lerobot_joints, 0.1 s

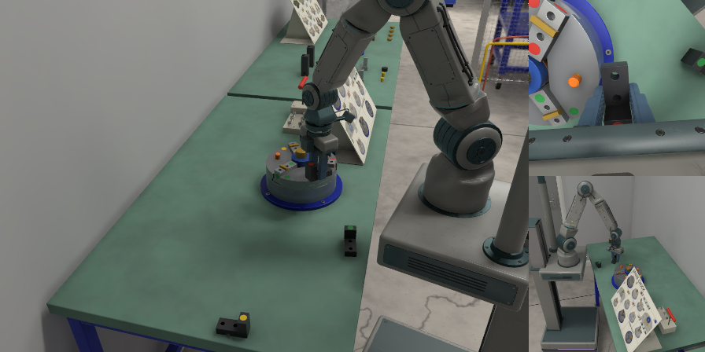R joints -41 23 -41 135 31 31 98, 404 34 975, 0 0 -100, -85 52 1, 30. Torso joints 595. Base. Camera -47 1029 1679, 44 -71 -55, -86 -51 -4
{"j1.pos": -41.3, "j2.pos": 23.2, "j3.pos": -40.6, "j4.pos": 135.0, "j5.pos": 30.6, "j6.pos": 30.8, "j7.pos": 97.7, "grip.pos": 27, "t1.pos": 595.3, "forward.pos": 0.0, "left.pos": 0.0, "turn_left.pos": 0.0}

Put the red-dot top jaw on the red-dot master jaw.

{"j1.pos": -38.7, "j2.pos": 25.0, "j3.pos": -45.7, "j4.pos": 133.0, "j5.pos": 33.1, "j6.pos": 33.3, "j7.pos": 105.8, "grip.pos": 0, "t1.pos": 595.4, "forward.pos": 0.0, "left.pos": 0.0, "turn_left.pos": 0.0}
